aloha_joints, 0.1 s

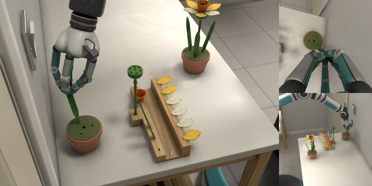R joints 2 61 67 31 35 22, 822 51 166, 35 28 -89, 68 -74 4, 1, tips 0 -8 146, 11 -4 145, 5 9 147, -6 5 147, -10 -4 144. Torso joints 807. Base. Camera 822 677 704, -20 -71 -68, -96 27 0
[0.030, 1.069, 1.162, 0.536, 0.608, 0.391, 0.01, 0.000, -0.008, 0.146, 0.011, -0.004, 0.145, 0.005, 0.009, 0.147, -0.006, 0.005, 0.147, -0.010, -0.004, 0.144, 0.807, 0.000, 0.000, 0.000]

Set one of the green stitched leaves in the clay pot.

[0.030, 1.073, 1.165, 0.547, 0.599, 0.368, 0.00, 0.000, 0.001, 0.140, 0.003, -0.001, 0.139, -0.002, -0.003, 0.139, 0.004, -0.005, 0.139, -0.001, -0.002, 0.139, 0.807, 0.000, 0.000, 0.000]
